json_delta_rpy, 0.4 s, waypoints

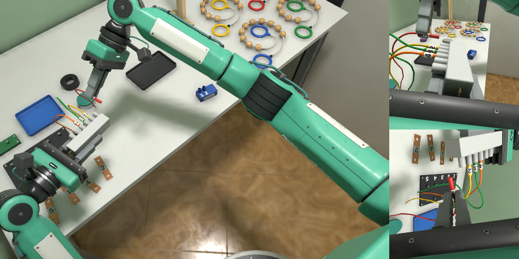R 722 90 237, -21 72 -66, -39 56 73, 5. L 634 143 205, 41 -90 -13, -91 -38 -17, 25. Camera 228 124 781, 42 -28 -86, -57 -82 -1

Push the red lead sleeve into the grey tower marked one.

{"right": {"position": {"x": -9.2, "y": 28.6, "z": 2.2}, "rotation": {"roll": 4.4, "pitch": 1.4, "yaw": -0.7}, "grip": 0.00}, "left": {"position": {"x": -0.1, "y": 0.1, "z": 0.3}, "grip": 0.01}}
